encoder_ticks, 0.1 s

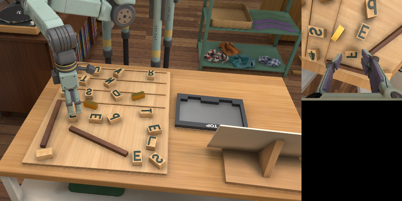R joints 45 109 -88 97 -71 90 -75, 735 47 78, -1 0 -100, 79 61 -1, 55. Torso joints 619. Base. Camera 1369 521 728, -73 -23 -64, -33 94 3
2563,3286,1048,3154,1243,3073,1192,55,619,0,0,2048

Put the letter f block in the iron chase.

2565,3283,1046,3159,1238,3067,1193,55,619,0,0,2048
